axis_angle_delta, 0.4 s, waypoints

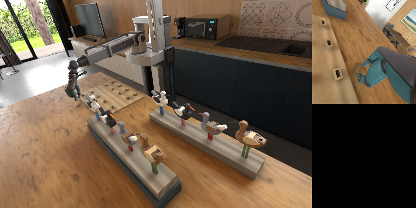R 782 122 976, -1 7 -100, 85 53 3, 10, tips 15 27 122, 15 68 123, 6 36 87, -9 31 78, -19 32 70. Base. Camera 1129 1298 1541, -58 -61 -54, -67 73 -11

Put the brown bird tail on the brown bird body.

position: -0.4 -0.3 0.1; rotation: 0.37 0.14 -0.92 26.1; gripper: 1.0; thumb: 0.1 -0.1 0.0; index: 0.0 0.0 0.0; middle: 0.0 0.0 0.0; ring: 0.0 0.0 0.0; little: 0.1 0.0 0.0
base: 0.0 0.0 0.0
